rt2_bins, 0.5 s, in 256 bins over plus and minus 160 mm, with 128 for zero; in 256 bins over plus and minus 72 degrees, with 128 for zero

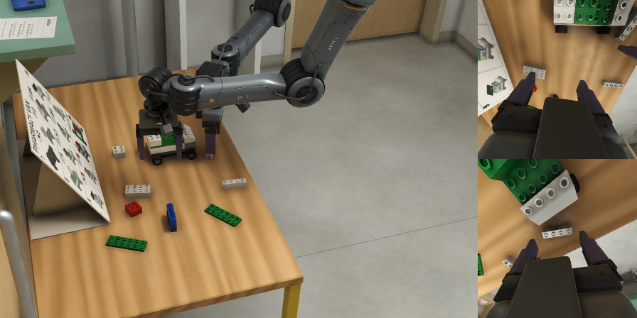R 317 24 48, 0 0 -100, -39 -92 0, 85. L 486 122 111, 0 -1 -100, -99 16 0, 84. Base. Camera 751 1492 1183, -26 -74 -62, -95 31 3

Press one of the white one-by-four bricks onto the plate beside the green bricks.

0 128 128 127 128 128 128 25 132 188 113 128 128 211 26 128 128 128
